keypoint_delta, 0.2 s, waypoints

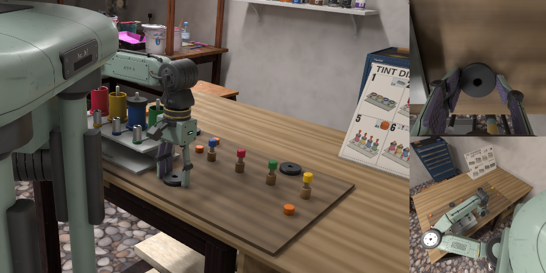R -45 469 936, 0 100 0, 77 0 -64, 57. Base. Camera 498, 2 36 93, 100 -6 0

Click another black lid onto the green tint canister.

R500487500506500494492501508 B500500500
